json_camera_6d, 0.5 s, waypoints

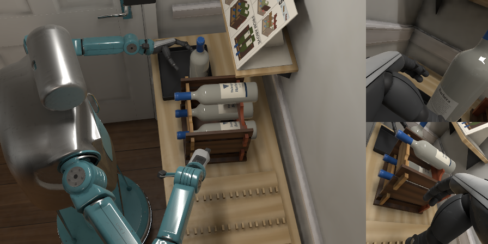R 49 152 1485, 2 43 90, 41 -82 39, 71, tips 15 4 125, 24 89 126, 7 90 126. L 4 -254 1868, 73 67 12, -61 72 -34, 87, tips 15 4 124, 22 -98 126, 4 -98 126. Base. Camera 1671, 0 -46 -89
{"right": {"position": [0.049, 0.152, 1.485], "rotation": [-0.910, -0.363, 0.199, 0.413, -0.824, 0.387], "gripper": 0.071, "thumb": [0.015, 0.004, 0.125], "index": [0.024, 0.089, 0.126], "middle": [0.007, 0.090, 0.126]}, "left": {"position": [0.004, -0.254, 1.868], "rotation": [0.316, -0.178, -0.932, -0.606, 0.718, -0.343], "gripper": 0.087, "thumb": [0.015, 0.004, 0.124], "index": [0.022, -0.098, 0.126], "middle": [0.004, -0.098, 0.126]}, "base": [0.000, 0.000, 0.000]}

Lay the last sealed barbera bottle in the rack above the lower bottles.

{"right": {"position": [0.048, 0.152, 1.485], "rotation": [-0.910, -0.363, 0.199, 0.413, -0.825, 0.387], "gripper": 0.071, "thumb": [0.015, 0.004, 0.125], "index": [0.024, 0.090, 0.126], "middle": [0.007, 0.090, 0.126]}, "left": {"position": [0.008, -0.252, 1.879], "rotation": [0.333, -0.213, -0.918, -0.576, 0.725, -0.378], "gripper": 0.087, "thumb": [0.015, 0.004, 0.124], "index": [0.022, -0.098, 0.126], "middle": [0.004, -0.098, 0.126]}, "base": [0.000, 0.000, 0.000]}
